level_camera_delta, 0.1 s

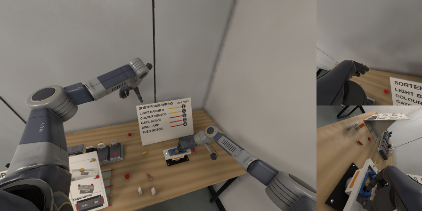R 154 668 413, -13 93 34, -97 -5 -23, 8, tips 15 30 124, 15 63 126, 6 43 72, -10 40 62, -22 39 57. L -144 372 562, 11 99 11, 83 -3 -56, 96, tips 15 12 123, 21 -106 124, 4 -106 125, -13 -107 122, -28 -104 102. Base. Camera 755, 0 61 79, 100 0 0

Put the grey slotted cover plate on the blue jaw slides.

R500483500500500500501t500500500i500500500m500500502r500500501l500500502 L500500500500500500500 B500500500
